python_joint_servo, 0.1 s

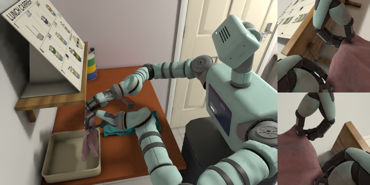R joints 67 48 -43 113 29 -66 58, 637 -81 222, 74 4 -67, 56 51 65, 0, tips 14 34 104, 17 50 104, 3 42 106. L joints 88 45 -68 110 29 -84 89, 631 19 222, 74 4 -67, -62 43 -66, 1, tips 14 -37 103, 18 -55 104, 4 -46 105. Torso joints 176. Base. Camera 527 540 753, -12 -80 -59, -99 14 1
right.servo_j([1.171, 0.842, -0.742, 1.980, 0.503, -1.159, 1.006])
right.gripper.move(0.000)
right.move_thumb(0.014, 0.034, 0.104)
right.move_index(0.017, 0.050, 0.104)
right.move_middle(0.003, 0.042, 0.106)
left.servo_j([1.540, 0.784, -1.180, 1.926, 0.511, -1.462, 1.551])
left.gripper.move(0.001)
left.move_thumb(0.014, -0.037, 0.103)
left.move_index(0.018, -0.055, 0.104)
left.move_middle(0.004, -0.046, 0.105)
torso.move(0.176)
base.move(0.000, 0.000, 0.000)

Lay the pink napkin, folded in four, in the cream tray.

right.servo_j([1.170, 0.833, -0.742, 1.957, 0.470, -1.127, 0.997])
right.move_thumb(0.014, 0.040, 0.102)
right.move_index(0.017, 0.049, 0.104)
right.move_middle(0.004, 0.038, 0.104)
left.servo_j([1.544, 0.783, -1.185, 1.900, 0.489, -1.431, 1.542])
left.gripper.move(0.000)
left.move_thumb(0.013, -0.040, 0.102)
left.move_middle(0.004, -0.044, 0.104)
